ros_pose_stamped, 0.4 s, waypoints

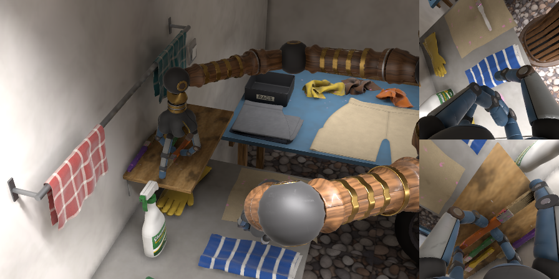R 831 -62 1143, 3 0 -100, 100 -7 3, 14, tips 0 -16 162, 119 0 175, 0 18 162, -124 0 174. L 488 142 1099, 14 -45 -88, -95 -30 0, 38, tips 0 30 175, -27 0 110, 0 -27 179, 12 0 140. Base. Camera 279 1205 2206, 27 -76 -59, -95 -32 -1
right_pose: {position: {x: 0.8308, y: -0.0624, z: 1.1432}, orientation: {x: 0.730, y: 0.683, z: 0.010, w: 0.011}}
right_gripper: {position: 0.0144}
right_thumb: {thumb_x: 0.0000, thumb_y: -0.0165, thumb_z: 0.1622}
right_index: {index_x: 0.1190, index_y: 0.0001, index_z: 0.1752}
right_middle: {middle_x: 0.0000, middle_y: 0.0175, middle_z: 0.1622}
right_ring: {ring_x: -0.1240, ring_y: 0.0002, ring_z: 0.1741}
left_pose: {position: {x: 0.4876, y: 0.1419, z: 1.0986}, orientation: {x: 0.783, y: -0.572, z: 0.198, w: 0.145}}
left_gripper: {position: 0.0377}
left_thumb: {thumb_x: 0.0000, thumb_y: 0.0298, thumb_z: 0.1749}
left_index: {index_x: -0.0269, index_y: -0.0001, index_z: 0.1100}
left_middle: {middle_x: -0.0001, middle_y: -0.0275, middle_z: 0.1791}
left_ring: {ring_x: 0.0123, ring_y: 0.0002, ring_z: 0.1395}
base: {forward: 0.0000, left: 0.0000, turn_left: 0.000}

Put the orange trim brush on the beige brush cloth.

right_pose: {position: {x: 0.7543, y: -0.0874, z: 1.1622}, orientation: {x: 0.730, y: 0.683, z: 0.011, w: 0.011}}
right_gripper: {position: 0.0000}
right_thumb: {thumb_x: 0.0000, thumb_y: -0.0134, thumb_z: 0.1602}
right_index: {index_x: 0.1160, index_y: 0.0001, index_z: 0.1766}
right_middle: {middle_x: 0.0002, middle_y: 0.0124, middle_z: 0.1589}
right_ring: {ring_x: -0.1295, ring_y: 0.0001, ring_z: 0.1705}
left_pose: {position: {x: 0.4871, y: 0.1413, z: 1.0990}, orientation: {x: 0.783, y: -0.572, z: 0.197, w: 0.145}}
left_gripper: {position: 0.0378}
left_thumb: {thumb_x: 0.0000, thumb_y: 0.0302, thumb_z: 0.1751}
left_index: {index_x: -0.0262, index_y: -0.0002, index_z: 0.1143}
left_middle: {middle_x: -0.0001, middle_y: -0.0278, middle_z: 0.1792}
left_ring: {ring_x: 0.0178, ring_y: 0.0002, ring_z: 0.1289}
base: {forward: 0.0001, left: 0.0002, turn_left: 0.000}
